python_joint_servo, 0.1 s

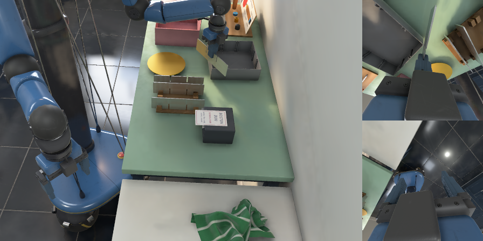R joints 15 26 86 0 -112 -15, 562 -343 209, 0 0 -100, 0 -100 0, 94. L joints 36 6 100 -1 -108 -48, 387 446 130, -4 0 -100, -21 -98 1, 2. Torso joints 845. Base. Camera 1092 -522 980, -45 51 -73, 72 70 5
right.servo_j([0.259, 0.447, 1.506, 0.001, -1.953, -0.258])
right.gripper.move(0.094)
left.servo_j([0.630, 0.106, 1.742, -0.023, -1.879, -0.846])
left.gripper.move(0.002)
torso.move(0.845)
base.move(0.000, 0.000, 0.000)

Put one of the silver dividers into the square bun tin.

left.servo_j([0.736, 0.189, 1.634, -0.042, -1.843, -1.209])
left.gripper.move(0.000)
